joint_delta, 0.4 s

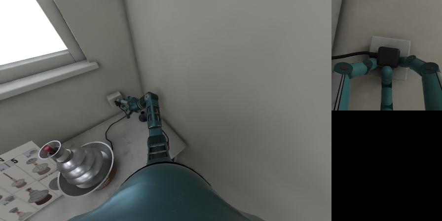R joints -10 36 73 47 -93 -34, 623 295 151, 40 91 -9, 40 -9 91, 28, tips 0 -27 152, 27 15 152, 8 -5 131. Torso joints 539. Base. Head 0 51. Camera 101 -7 688, 63 0 -78, 0 -100 0

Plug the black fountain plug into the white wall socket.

R495496513500502511485t500535480i456475467m499501505 B500500500
